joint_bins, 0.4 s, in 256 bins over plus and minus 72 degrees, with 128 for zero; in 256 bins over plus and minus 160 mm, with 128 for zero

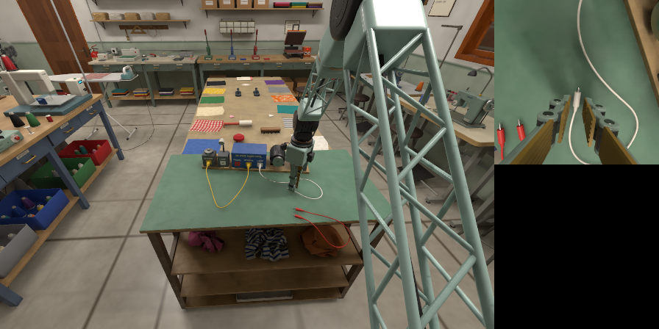R joints 5 45 101 0 34 -57, 820 -64 41, 0 0 -100, 79 -61 0, 24. Torso joints 156. Base. Camera 67 205 733, 80 -4 -59, -5 -100 0

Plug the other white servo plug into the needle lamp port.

128 130 128 128 126 128 35 128 128 128 128
